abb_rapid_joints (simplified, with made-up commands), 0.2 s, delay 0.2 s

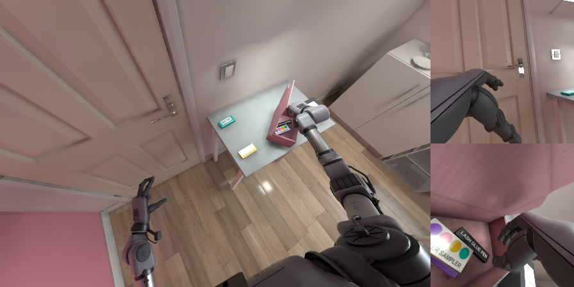R joints 6 46 79 28 -46 -5, 502 -650 82, 4 -35 -94, 100 -4 6, 32, tips 15 23 124, 23 70 126, 5 70 126, -11 40 66, -27 38 59. L joints -30 6 127 55 -24 -19, 401 174 113, 55 -56 -62, -79 -13 -59, 96, tips 15 12 123, 26 -105 124, 5 -106 125, -11 -40 66, -27 -38 60. Torso joints 571. Base. Camera 216 -25 782, 39 -17 -90, -41 -91 0
T_ROB_R: MoveAbsJ [5.8,45.7,78.9,28.2,-46.0,-4.8], v10, fine, tool0;
T_ROB_R: g_MoveTo 31.7;
T_ROB_R: Set_thumb [14.8,23.3,124.2];
T_ROB_R: Set_index [22.5,70.1,125.6];
T_ROB_R: Set_middle [5.0,69.9,125.7];
T_ROB_R: Set_ring [-11.3,40.3,65.9];
T_ROB_R: Set_little [-27.1,37.9,59.1];
T_ROB_L: MoveAbsJ [-29.9,6.1,127.4,55.5,-23.7,-18.9], v10, fine, tool0;
T_ROB_L: g_MoveTo 96.0;
T_ROB_L: Set_thumb [15.0,12.3,123.0];
T_ROB_L: Set_index [25.9,-105.5,124.4];
T_ROB_L: Set_middle [5.0,-106.2,125.3];
T_ROB_L: Set_ring [-11.3,-39.8,66.0];
T_ROB_L: Set_little [-27.1,-37.8,59.8];
Set_torso [571.0];
Set_base [0.0,0.0,0.0];

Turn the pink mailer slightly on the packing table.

T_ROB_R: MoveAbsJ [0.0,49.4,92.9,19.6,-59.2,15.7], v300, fine, tool0;
T_ROB_R: g_MoveTo 32.1;
T_ROB_R: Set_thumb [14.9,22.6,124.2];
T_ROB_R: Set_index [22.5,69.5,125.6];
T_ROB_R: Set_middle [5.0,69.3,125.6];
T_ROB_R: Set_ring [-11.5,40.2,66.0];
T_ROB_R: Set_little [-27.5,38.3,58.3];
T_ROB_L: MoveAbsJ [-29.9,6.0,127.5,55.4,-23.7,-18.9], v10, fine, tool0;
T_ROB_L: Set_thumb [15.0,11.9,123.1];
T_ROB_L: Set_index [25.9,-105.4,124.4];
T_ROB_L: Set_ring [-11.2,-40.2,66.2];
T_ROB_L: Set_little [-26.8,-37.4,59.9];
Set_base [0.0,0.1,0.0];
